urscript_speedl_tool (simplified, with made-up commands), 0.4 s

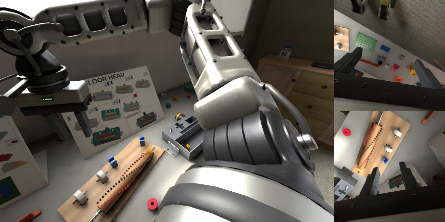R -220 226 235, 0 100 0, -98 0 -17, 43. L -269 111 -155, 0 100 0, -51 0 -86, 110. Base. Head -59 35. Camera 456, 0 57 82, 100 0 0

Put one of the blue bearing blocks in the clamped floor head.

right: speedl(in_tool([-0.042, -0.024, 0.102, 0.00, 0.01, 0.74]), a=5)
right: rq_move(156)
left: speedl(in_tool([0.000, 0.000, 0.000, 0.00, 0.00, 0.00]), a=5)
left: rq_move(0)
set_base([0.000, 0.000, 0.000])
set_head([0.00, 0.00])
